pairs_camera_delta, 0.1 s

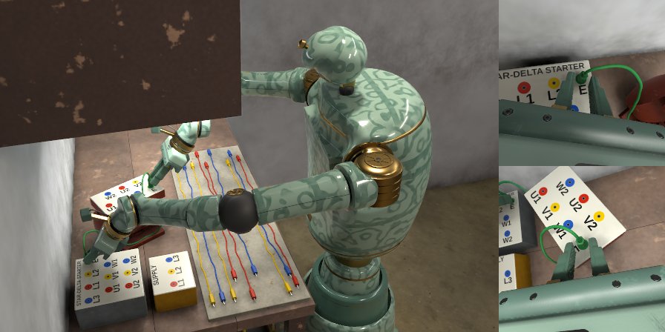R -276 36 1453, -62 73 28, -25 -53 81, 22. L -411 231 1295, -64 60 48, 9 -56 82, 22. Base. Camera 1020, 0 -83 -56

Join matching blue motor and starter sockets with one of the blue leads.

R: position x=+11 y=-19 z=-6 rotation rx=+2.0 ry=-0.9 rz=-1.8 | L: position x=+13 y=-16 z=-12 rotation rx=-1.7 ry=+2.2 rz=-0.6 | base forward=+0 left=+0 turn_left=+0.0
